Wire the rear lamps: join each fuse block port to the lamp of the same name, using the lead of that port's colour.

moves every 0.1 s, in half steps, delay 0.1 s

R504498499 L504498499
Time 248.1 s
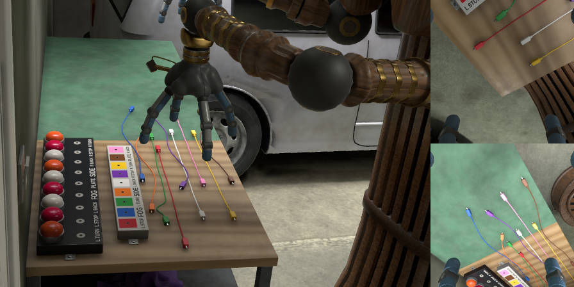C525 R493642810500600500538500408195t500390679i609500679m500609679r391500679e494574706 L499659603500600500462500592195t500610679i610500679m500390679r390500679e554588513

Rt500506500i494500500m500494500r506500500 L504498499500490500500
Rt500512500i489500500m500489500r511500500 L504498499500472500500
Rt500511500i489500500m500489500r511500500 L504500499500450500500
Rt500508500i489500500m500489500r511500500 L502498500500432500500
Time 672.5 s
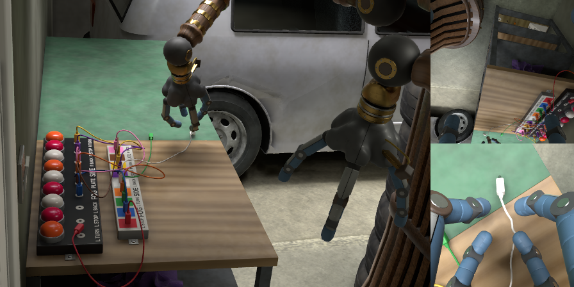C525 R498703728515589542546532417047t500467679i534500679m500534679r467500679e544578762 L571643512491598519465515407195t500610679i610500679m500390679r390500679e670571451

R505504497504484499500
R502502500
R502500500500498500500
hold
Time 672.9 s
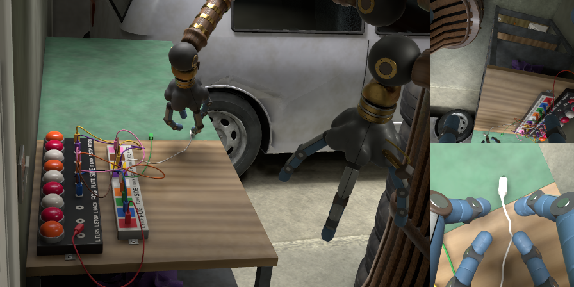C525 R498704728511588546554533423047t500467679i534500679m500534679r467500679e542578760 L571643512491598519465515407195t500610679i610500679m500390679r390500679e670571451

hold
R510508535486504503500
R518518568475506506500e581500565
R524526583471508509500
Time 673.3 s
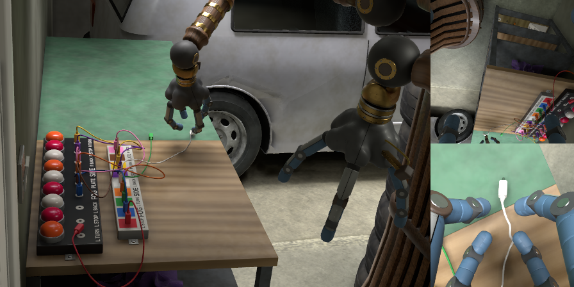C525 R500706734510592538552527419047t500467679i534500679m500534679r467500679e551578767 L570643511491598519465515408195t500610679i610500679m500390679r390500679e670571451

R522528575471508509500
R515530554
R507530531494502501500
R502522510
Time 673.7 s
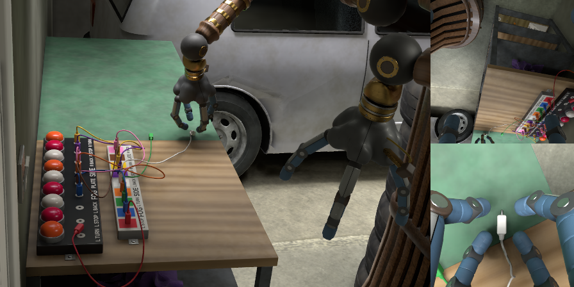C525 R503713746508597524548518414047t500467679i534500679m500534679r467500679e565582776 L571642512491598519465515407195t500610679i610500679m500390679r390500679e670571451

R502512501
R504504499
R504500501500500502500
hold
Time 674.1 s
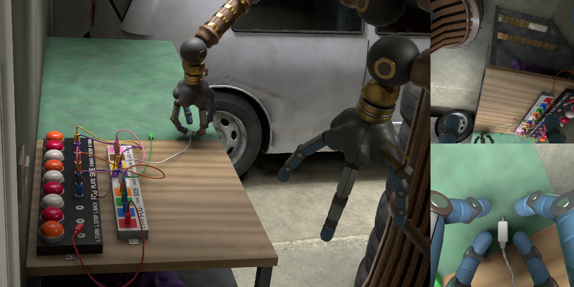C525 R503715746508597525548518414047t500467679i534500679m500534679r467500679e565583776 L570643512491598519465515407195t500610679i610500679m500390679r390500679e670571451

hold
R501498494t500503500i497500500m500498500r502500500
R500498490t500505500i495500500m500496500r504500500
R500500490t500505500i495500500m500495500r504500500
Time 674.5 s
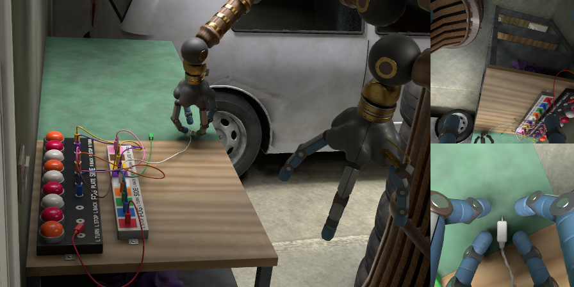C525 R503715745508597524548518414045t500468679i533500679m500533679r468500679e565583776 L571642512491598519465515407195t500610679i610500679m500390679r390500679e670571451

Rt500505500i495500500m500495500r504500500
R501500496t500505500i495500500m500495500r504500500
Rt500505500i495500500m500495500r505500500
R499500496t500505500i494500500m500495500r505500500
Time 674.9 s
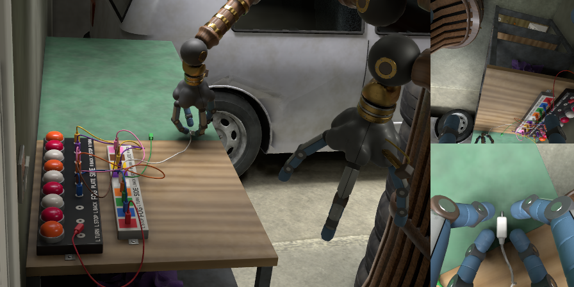C525 R502715744508597525548518414031t500476679i526500679m500527679r473500679e564584776 L571642512491598519465515407195t500610679i610500679m500390679r390500679e670571451

R499498496t500505500i494500500m500495500r505500500
R501498496t500505500i494500500m500495500r505500500
Rt500505500i494500500m500495500r505500500
Rt500505500i494500500m500494500r505500500
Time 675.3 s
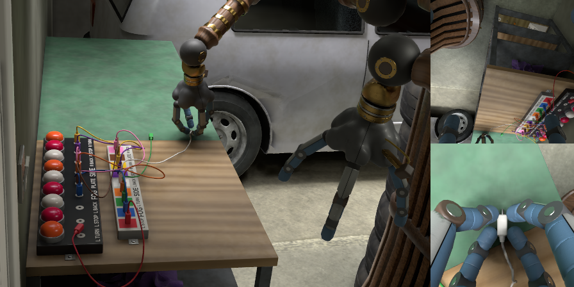C525 R502715743508597525548518414020t500482679i519500679m501522679r478500679e564584776 L571643512491598519465515407195t500610679i610500679m500390679r390500679e670571451

Rt500505500i494500500m499500500r500501500
Rt500505500i494500499m499501499r499501499
Rt500505500i493500499
Rt500506499i494500499
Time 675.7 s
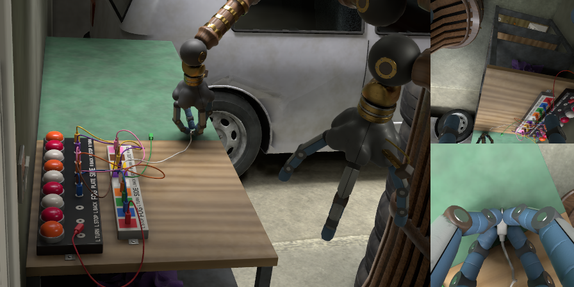C525 R502715743508597525548518414014t500488679i513500679m501522679r478499679e564584776 L571642512491598519465515407195t500610679i610500679m500390679r390500679e670571451

Rt500506500i494500500
Rt500503499i498499498m499498499r501500499
R502490500498506500500t500500499i499498499r502500500
R501476498494514501500t500496499i503498498m500497500r503500500e509488504
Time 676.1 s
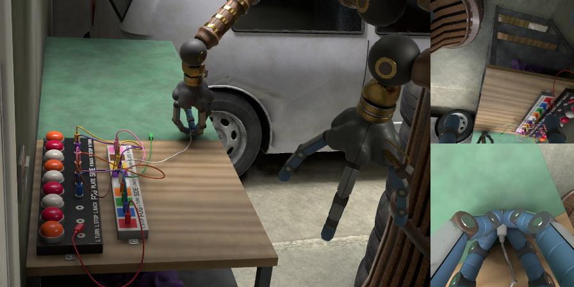C525 R502715743508597524547518414011t500490680i511502680m500522679r478499679e564584776 L571643512491598519465515407195t500610679i610500679m500390679r390500679e670571451

R502454489493524504500t500493499i506498499m500496500r504501500e514474507
R501434479491530504500t500493499e521468509
R501420463489532505500m499496499r504501499e520464507
R505416445487534505500t500498500r504501499e520464506
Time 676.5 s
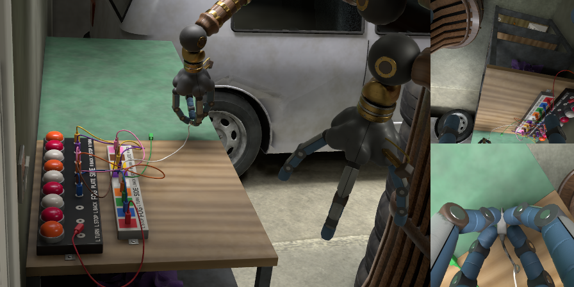C525 R502702738509598516527513405018t500482678i517500679m502520680r480499680e569577778 L571643512491598519465515407195t500610679i610500679m500390679r390500679e670571451

R506416433489534507500m498496499r505502499
R508428422489532507500
R510438411489532507500m497496498r505502498
R508446405492532508500m497495498r505503498e486482491
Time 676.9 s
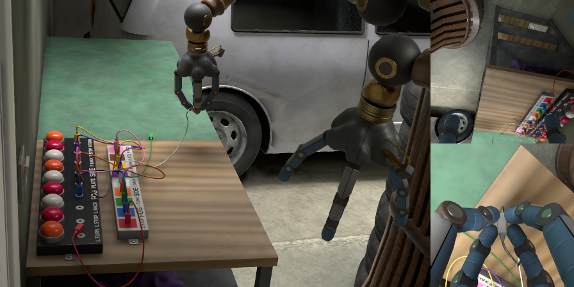C525 R503686721506600506501506400018t500482679i517500679m502519680r481499680e571570778 L571643512491598519465515407195t500610679i610500679m500390679r390500679e670571451

R507454402492532508500m496495497r505503497e476484487
R506460398490534509500e472492484
R504466396490534511500r506504497e464498480
R502468397492532510500m495495497
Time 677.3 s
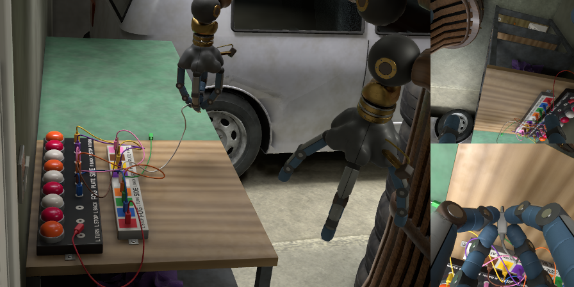C525 R503677699499600500476500403017t500482679i517500679m502519679r481498680e565567775 L571643512491598519465515407195t500610679i610500679m500390679r390500679e670571451

R500472395494532510500
R498476396494532510500m495494497e437506462
R493480395495532512500r506505496e432508457
R489482394495532512500m494494497e426510448
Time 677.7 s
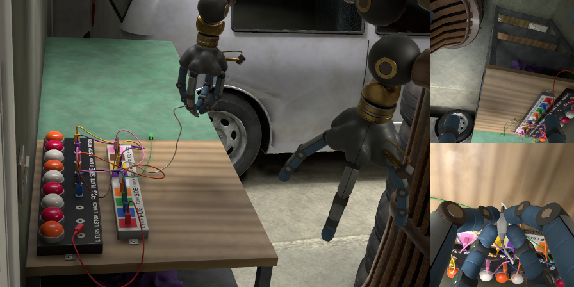C525 R502671676490600498453494412017t500482679i517500679m501519679r481499679e551568766 L571643512491598519465515407195t500610679i610500679m500390679r390500679e670571451

R483484395495532514500r507505496e421510437
R479486396497532513500m494493497r507506497e416510425
R475488397497532513500m494493497e416512417
R469490398499534513500e416512405
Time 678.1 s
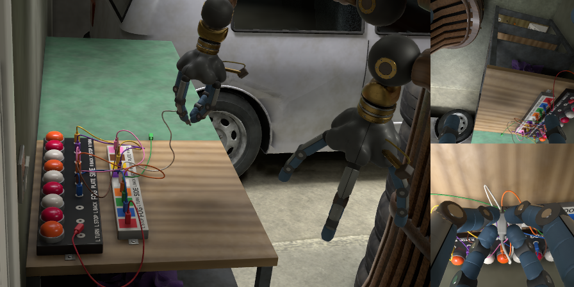C525 R496668653481598500434487426017t500482679i517500679m501519679r481499679e533570750 L571643512491598519465515407195t500610679i610500679m500390679r390500679e670571451

R462494400499534513500r508506496e420514398
R456496404499532513500e427518392
R449500409501532514500m493492496r509506496e434518388
R442504413503532514500e441516384
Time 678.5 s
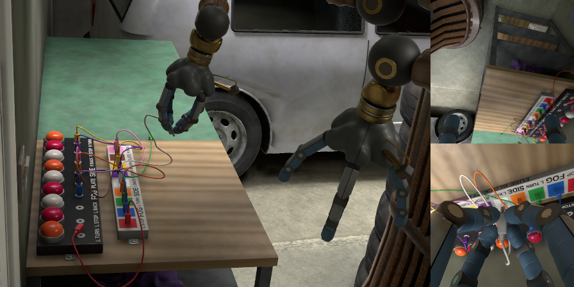C525 R486668631473596506419481445017t500482679i517500679m501519680r481499679e517573727 L571643512491598519465515407195t500610679i610500679m500390679r390500679e670571451

R435510417503532514500m493491496r509507496e450520386
R430514424503532514500e459524389
R426522431503532514500r510507495e467524387
R420526439505532513500
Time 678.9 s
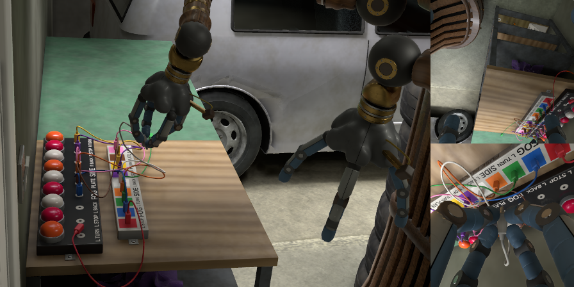C525 R470671614467593517410475465017t500482679i517500679m501519680r481499680e507578702 L571643511491598519465515407195t500610679i610500679m500390679r390500679e670571451

R416534448505532511500m493490495
R415542455505532511500r511507494e486544392
R417554464507532513500e494548388
R421564472507532513500m492490494e501558391
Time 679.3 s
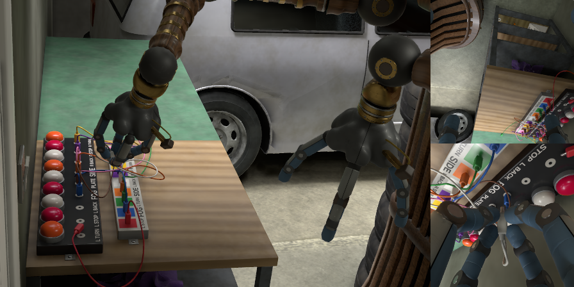C525 R451681603467589530406469487017t500482679i517500679m501519680r481499679e504587678 L571643511491598519465515407195t500610679i610500679m500390679r390500679e670570451

R434576481507530511500m492489494r511508494e508568395
R444580489509530510500e518568395
R462576495509530510500
R479570499509528510500m492489494r512508494
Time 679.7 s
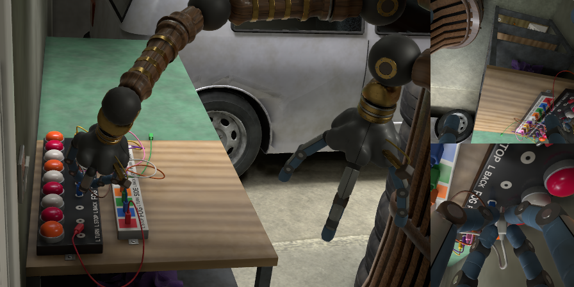C525 R439697600471585544407464508017t500482679i517500679m501519679r481499679e507601655 L571643511491598519465515407195t500610679i610500679m500390679r390500679e670570451

R488552503508524508500
R495532505506516507500
R500516508503508503500m491488493r512509493
hold
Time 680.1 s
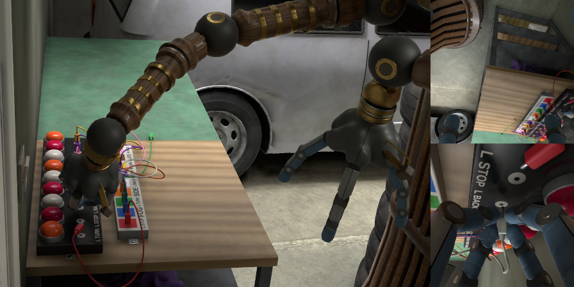C525 R438706600474581552411460519017t500482679i517500679m501519679r481499679e512609644 L571643511491598519465515407195t500610679i610500679m500390679r390500679e670570451

hold
R501498504
Rr513509493
hold
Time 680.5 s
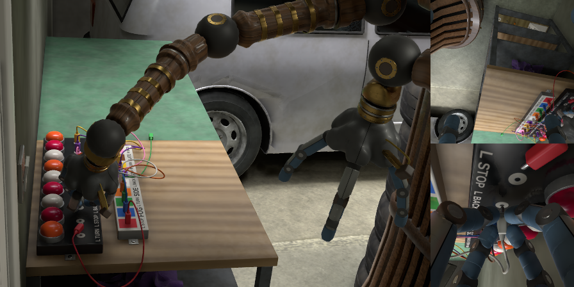C525 R437706600474581552411459519017t500482679i517500679m501519679r481499679e512609644 L571643512491598519465515407195t500610679i610500679m500390679r390500679e670570451

R500500508500502502500r513510493
R499504515m490487493
R499506515
R498504511
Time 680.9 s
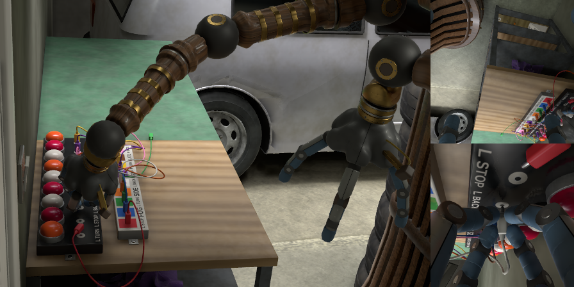C525 R437707602474581552411459519017t500482679i517500679m501519679r481499679e512610644 L571643511491598519465515407195t500610679i610500679m500390679r390500679e670570451

R500504508
R499504506r514510492
R501504506
R503504503498500500500m490486492
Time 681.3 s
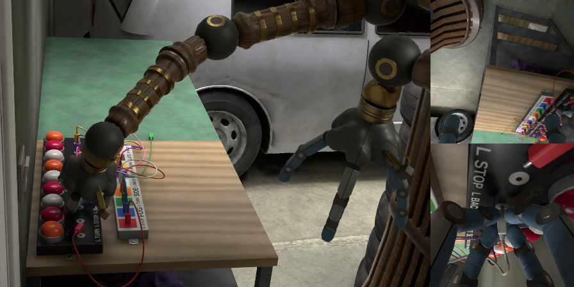C525 R436708603474581552411459519017t500482679i517500679m501519679r481499679e512611645 L571643511491598519465515407195t500610679i610500679m500390679r390500679e670570451

R504502501494500499500r514511492
R503500497491500496500m489486492
R505500495486500493500
R507500494479500491500r515511492e490494525
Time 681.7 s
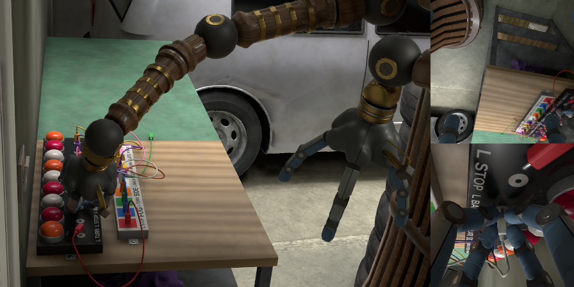C525 R437708602475584549410461521017t500482679i517500679m500519679r481500679e511611647 L571643512491598519465515407195t500610679i610500679m500390679r390500679e670570451

R504498499474500488500m489485492e487492540
R501496504472500486500
R501496506472500484500r516510491
R500496508470500485500m490484491
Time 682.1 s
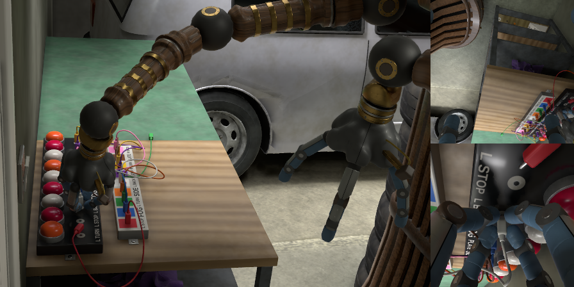C525 R437708601485594530407476528018t500482679i517500679m500519680r481500680e508609659 L571643512491598519465515407195t500610679i610500679m500390679r390500679e670571451

R499496506470500485500r517510491
R500496508472500484500m490483491
R501496506474500486500r517510490
R499496506479500491500m490483490
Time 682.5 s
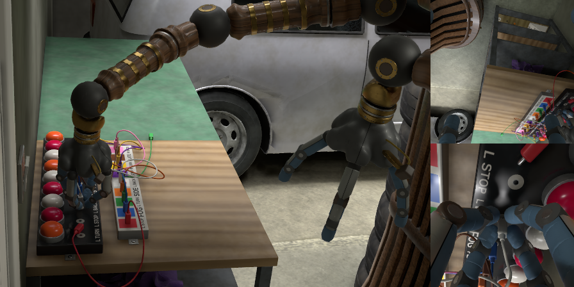C525 R437707601495599510405492531018t500482679i517500679m500519680r481500679e507611671 L571643512491598519465515407195t500610679i610500679m500390679r390500679e670571451

R501498504486500495500e499504513
Rm490482490r517511490
hold
Rm489482490
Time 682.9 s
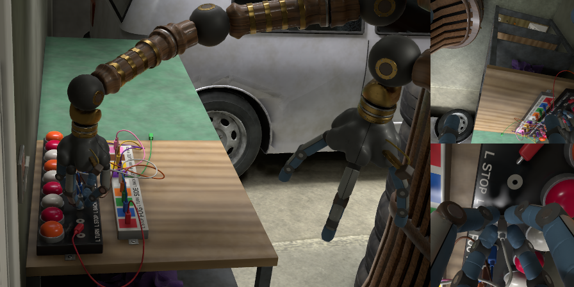C525 R437707601497600505405496532017t500482679i517500679m500519679r482500679e507611674 L571643512491598519465515407195t500610679i610500679m500390679r390500679e670571451

hold
R501500506r517511490
R502500508m489481489
R501502506
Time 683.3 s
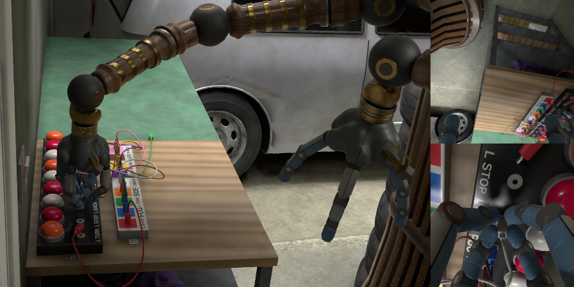C525 R437707601497600505405496532017t500482679i517500679m500519679r482500679e507611674 L571643511491598519465515407195t500610679i610500679m500390679r390500679e670571451

R499502504
R499504502m489481489r518512490
hold
R504506501
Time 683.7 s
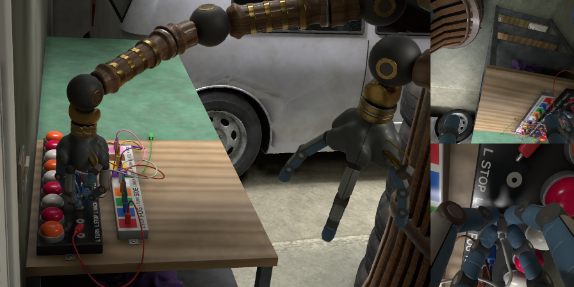C525 R437707602497600505405496532017t500482679i517500679m501518679r482499679e507611674 L571643512491598519465515407195t500610679i610500679m500390679r390500679e670571451

hold
R504508501m488481489
R504508501r517513490
R504510501
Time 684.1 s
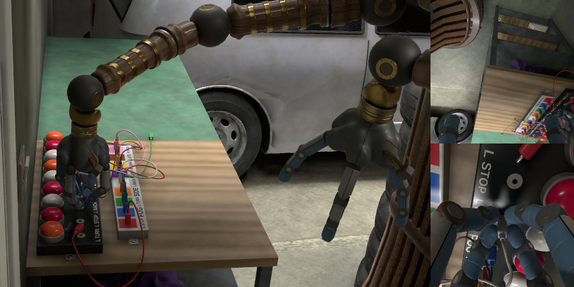C525 R437708601497600505405496532017t500482679i517500679m501518679r482499679e507612673 L571643512491598519465515407195t500610679i610500679m500390679r390500679e670571451

hold
R502510501
R502508501r517514490
R502508501m487480488
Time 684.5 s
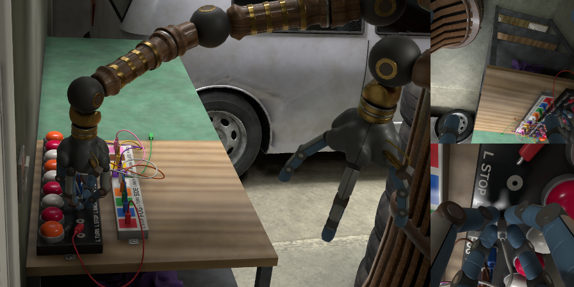C525 R437709601497600505405496532017t500482679i517500679m501518679r482499679e507612673 L571643512491598519465515407195t500610679i610500679m500390679r390500679e670571451

R503508503
R503508503
R502510501
hold
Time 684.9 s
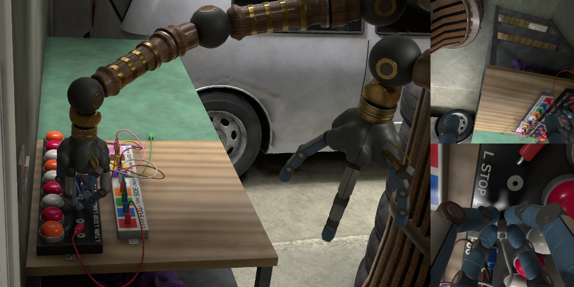C525 R437709601497600505405495532016t500482679i517500679m501518679r482499679e507612673 L571643512491598519465515407195t500610679i610500679m500390679r390500679e670571451

Rr517515490
hold
Rm487480488
R504508501t500496500i504500500m486484489r513515490
R504506499t500491500i510500500m486491490r506516491
R505504497t500486500i515500500m486499491r499516492
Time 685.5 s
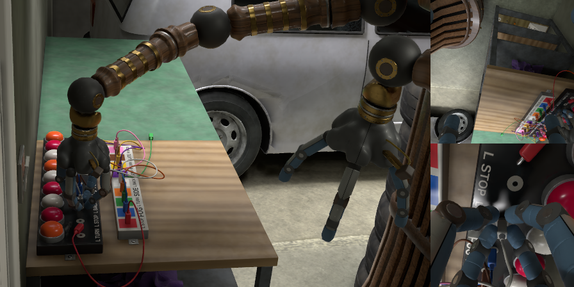C525 R437709601497600505405495532021t500478679i521500678m499519678r480500678e507612673 L571643512491598519465515407195t500610679i610500679m500390679r390500679e670571451

R505502497t500488500i513500500m487502492r496515493
R506498499m490501493r497512494
R504494501m491500495r498510496
R502492501m492500497r499506498
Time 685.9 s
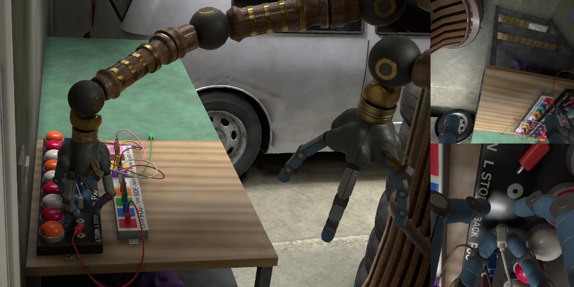C525 R438710599497600505405496532042t500466678i533500678m492528673r470509673e507613672 L571643511491598519465515407195t500610679i610500679m500390679r390500679e670571451

R502492501m494500499r500503500
R504492501m496500501r501501501
R504490499m498500502r501500502
R504488499m499500502r501498502
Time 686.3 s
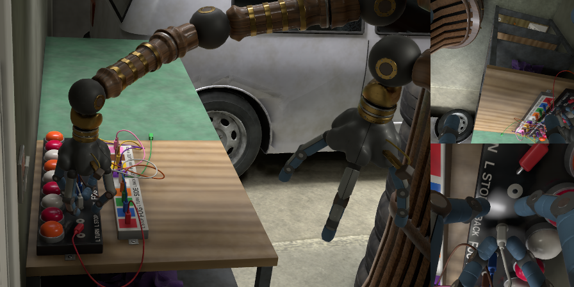C525 R438709599497600505405496532045t500466679i534500679m490531675r468510676e507612673 L571643512491598519465515407195t500610679i610500679m500390679r390500679e670571451

Rm501499502r501497502
R503496503m503500502r501497502
Rm504500502r500495502
Rm508501501r499494501
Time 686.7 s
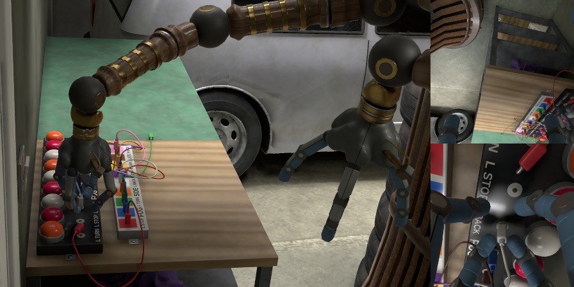C525 R438708599497600505405496532046t500466679i534500679m492532678r468506678e507612673 L571643512491598519465515407195t500610679i610500679m500390679r390500679e670571451

Rm507502501r498494500
hold
Rm502501500
Rm501501500
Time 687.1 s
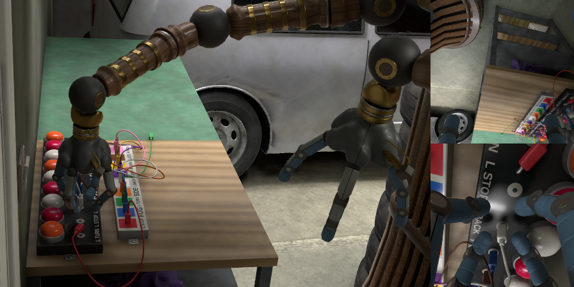C525 R438708599497600505405496532048t500466679i534500679m500534679r466500678e507612673 L571643511491598519465515407195t500610679i610500679m500390679r390500679e670571451

R501498504
hold
R503498503
hold
R503496503498496500500t500504500i496500500m500496500r504500500
R503490503495490503500
R502480501489482507500t500501500i499500500m500499500r501500500
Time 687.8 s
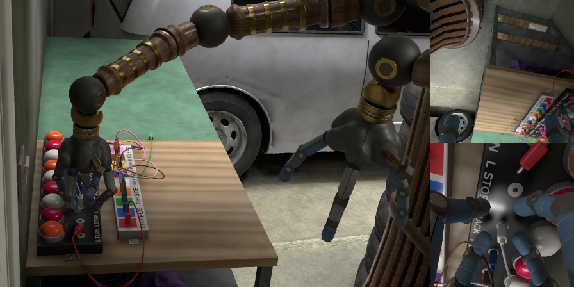C525 R438707599497600504405496530044t500468679i532500679m500532679r468500678e507612675 L571643511491598519465515407195t500610679i610500679m500390679r390500679e670571451

R504470499484476510500t500506497i490500496m500490496r510500496e498490550
R505462495482472510500t500501500i499500500m500499500r501500500e498484552
R506456490482470510500t500504499i494500498m500494498r506500498e501490547
R504456483482470510500t500507497i489500495m500489495r511500495
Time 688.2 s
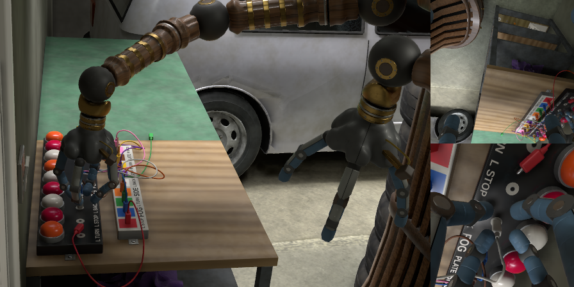C525 R439701597490599491401491512035t500472677i527500677m500527677r473500677e507609688 L571643512491598519465515407195t500610679i610500679m500390679r390500679e670571451

R505460476482470510500t500498501i502500501m500502501r498500501
R503466468482470510500i506500503m500506503r494500503
R502474465482472510500i509500504
R505484460480472511500
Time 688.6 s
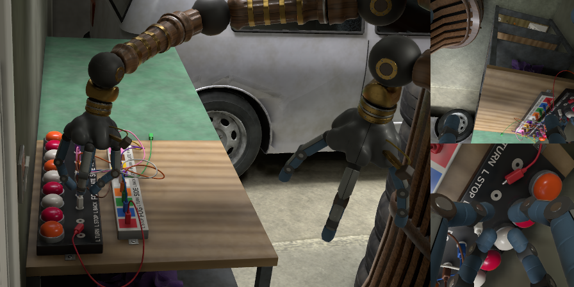C525 R439693590485596476402483491036t500471678i527500678m500527678r473500678e508610693 L571643511491598519465515407195t500610679i610500679m500390679r390500679e670571451

R505496460480472511500e505522503
R503510462482470512500
R502522465482470512500
R504534472482472510500
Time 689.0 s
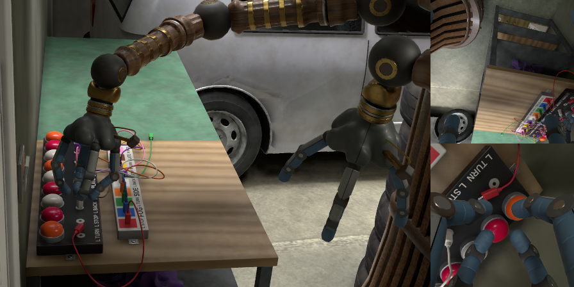C525 R439692582484591462407473475039t500470679i529500679m500529679r471500678e509614694 L571643512491598519465515407195t500610679i610500679m500390679r390500679e670571451

R504540481482474510500
R504542489484478510500
R501538496489484507500
R502534500495492503500e507524488
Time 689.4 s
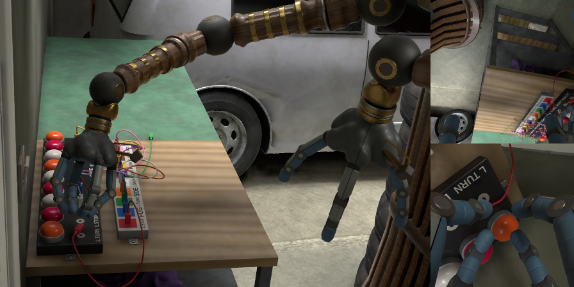C525 R439702576487584447417462460039t500470679i529500679m500529679r471500678e513627694 L571643512491598519465515407195t500610679i610500679m500390679r390500679e670571451

R502530501e503514487
R502524501e504512489
R503516503
R503508503
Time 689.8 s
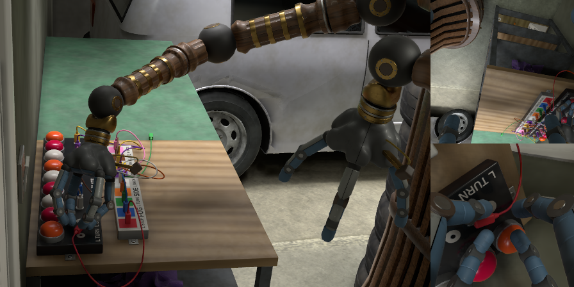C525 R439708575487583446418461459039t500470679i529500679m500529679r471500678e514629693 L571643511491598519465515407195t500610679i610500679m500390679r390500679e670571451

hold
hold
R499502504t500503500i497500500m500497500r502500500
R497504505498498500500t500504500i496500500m500495500r504500500
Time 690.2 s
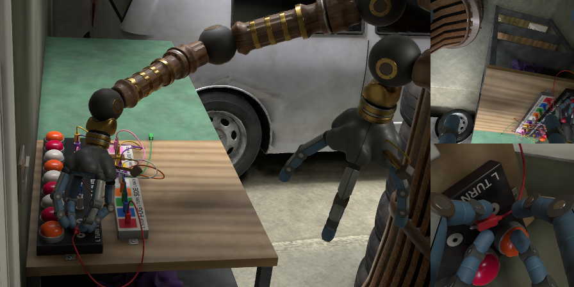C525 R439709576487583446418461459038t500471678i529500679m500529679r471500679e514630693 L571643512491598519465515407195t500610679i610500679m500390679r390500679e670571451

R499506504i496500500
R501506506t500503501i495500500m500495500r504500500
R501506506t500502501i495500500m500495500r504500500
R501506506t500502501i495500500m500495500r504500500
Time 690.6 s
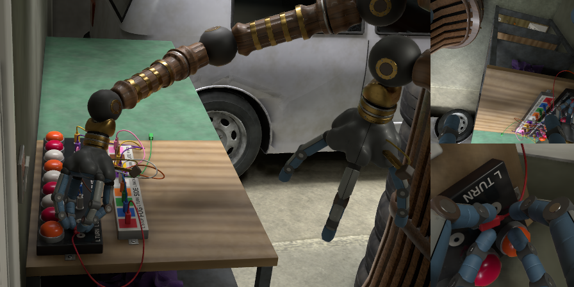C525 R439710576488583445418460458025t500478678i524500679m500523679r476500678e515631693 L571643512491598519465515407195t500610679i610500679m500390679r390500679e670571451

Rt500502501i495500500m500495500r504500500
Rt500497501i495500500m500495500r499499500
Ri495500500m500495500
Ri495500500m500494500
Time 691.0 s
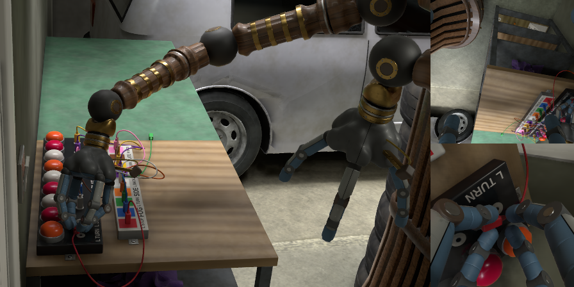C525 R439710576488583445418460458018t500479678i518500679m500517679r477501678e515631693 L571643511491598519465515407195t500610679i610500679m500390679r390500679e670571451

Ri495500500m500494500
Ri494500500m500494500
Ri494500500m500494500
Ri494500499m500494499
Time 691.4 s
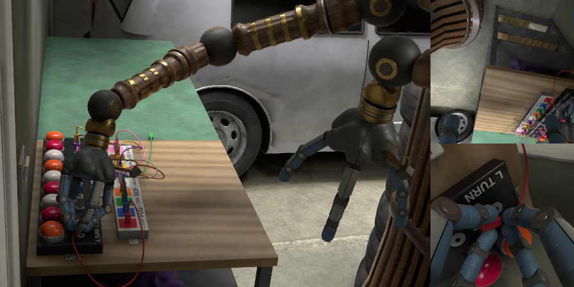C525 R439710576488583445418460458013t500479677i513500680m499511680r477501678e515631693 L571643512491598519465515407195t500610679i610500679m500390679r390500679e670571451

Rt500501500i493500496m501492496r505499498
R501498504502502500500t500503499i492501494m501491494r507499497
R503488505i492501495m501491494r507500497
R509466502500502500500t500504499i492502496
